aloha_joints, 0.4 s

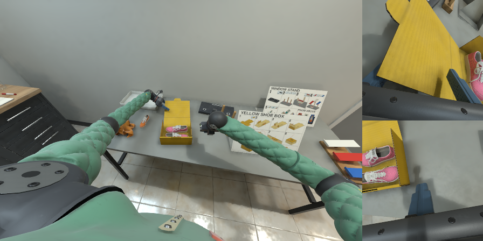R joints 53 28 -71 119 -140 87 58, 662 64 982, 37 22 -90, 39 -92 -7, 0. L joints 46 40 -39 49 -69 81 -73, 925 458 867, 13 -83 -55, -89 -34 31, 98. Torso joints 815. Base. Head 21 45. Camera 143 33 1576, 66 25 -71, 36 -93 0
[0.803, 0.693, -0.685, 0.850, -1.197, 1.407, -1.275, 0.89, 0.916, 0.486, -1.248, 2.070, -2.439, 1.517, 1.004, 0.00, 0.815, 0.000, 0.000, 0.000, 0.365, 0.777]

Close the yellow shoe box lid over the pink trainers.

[0.716, 0.842, -0.646, 1.210, -1.183, 1.302, -1.123, 0.62, 0.916, 0.486, -1.248, 2.071, -2.439, 1.518, 1.005, 0.00, 0.815, 0.000, 0.000, 0.000, 0.364, 0.776]
